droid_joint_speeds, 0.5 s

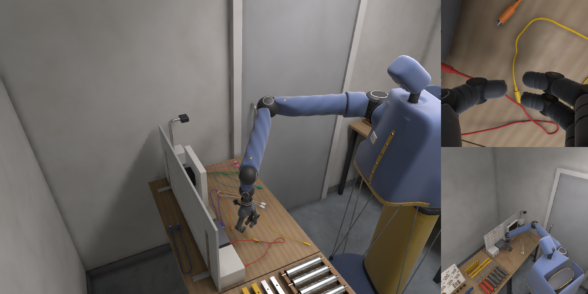R joints 90 11 -114 84 -66 3 -58, 786 53 73, -2 1 -100, -74 -67 1, 18, tips 0 -21 159, 15 19 160, -15 19 160. Torso joints 808. Base. Camera 956 1218 1389, -3 -83 -56, -100 6 -3

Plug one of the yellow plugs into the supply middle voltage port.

[-0.03, -0.01, -0.01, -0.03, 0.02, -0.01, -0.02, 0.93, 0.000, 0.010, -0.006, 0.000, -0.006, -0.002, 0.000, -0.008, -0.004, 0.000, 0.000, 0.000, 0.000]
